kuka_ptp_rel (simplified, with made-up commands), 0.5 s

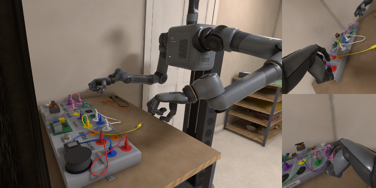R joints -7 15 -16 110 -3 -35 71, 593 -187 111, 51 56 -65, 82 -54 18, 9, tips 17 29 108, 26 64 109, 6 44 75, -13 40 67. L joints -37 77 3 111 -37 15 92, 462 360 146, 38 -13 -92, -77 50 -39, 9, tips 17 -29 108, 26 -64 109, 6 -44 75, -13 -40 67. Torso joints 752. Base. Camera 762 864 408, -40 -87 -28, -91 41 4

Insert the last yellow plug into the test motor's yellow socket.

R: PTP_REL {A1 -0.03, A2 0.00, A3 -0.03, A4 0.06, A5 -0.06, A6 -0.02, A7 0.03}
R: GRIP(9.1)
L: PTP_REL {A1 19.96, A2 11.72, A3 -25.73, A4 1.39, A5 4.28, A6 -4.55, A7 13.52}
SET_base({forward 0.0, left 0.0, turn_left 0.05})
